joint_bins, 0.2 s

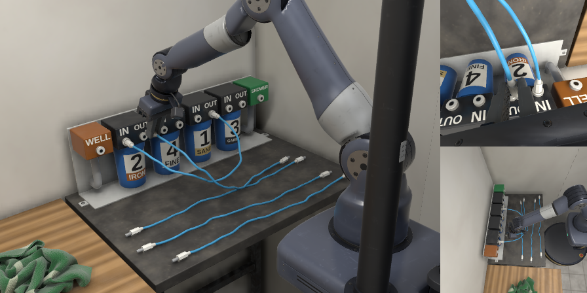R joints -14 45 72 -3 39 6, 658 139 1005, 40 7 -91, -16 99 0, 14. Torso joints 554. Base. Camera -456 759 1557, 72 -54 -43, -62 -79 -4

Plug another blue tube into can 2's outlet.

127 140 120 111 126 163 0 128 128 128 128
